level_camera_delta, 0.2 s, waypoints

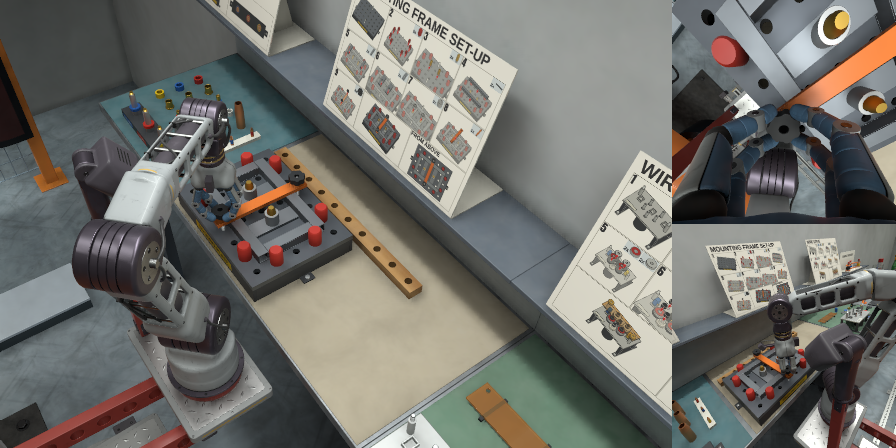R -252 1047 1017, 0 100 0, 100 0 -3, 13, tips 19 -14 145, 18 14 145, -18 15 145, -18 -14 146. Base. Camera 1161, 0 73 68, 100 0 0

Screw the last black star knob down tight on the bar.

R500499500500555499487t499510496i500484493m500484493r500518492 B500500500
